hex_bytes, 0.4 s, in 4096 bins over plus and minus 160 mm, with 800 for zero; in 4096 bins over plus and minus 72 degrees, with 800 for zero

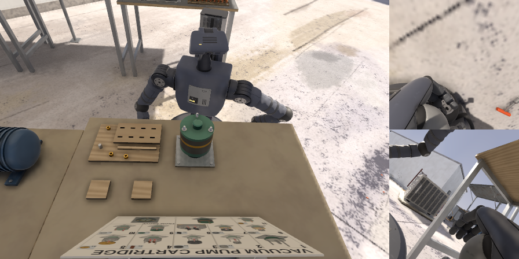R 8 1146 743, 74 65 -21, 62 -76 -17, 38, tips 15 20 125, 21 73 125, 4 73 125, -12 74 122, -27 76 109. L 448 1267 961, -54 31 -78, -11 -95 -30, 14, tips 15 -27 124, 15 -67 126, 6 -43 74, -10 -40 66, -22 -39 60. Base. Camera 1490, 5 75 66, 100 -6 0

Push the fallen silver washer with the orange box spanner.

8008008008008008009B98008008008008008008008008008008008008008008009B4A35B39759AB8655DB0800800800800800800800800800800800800800800800800800800
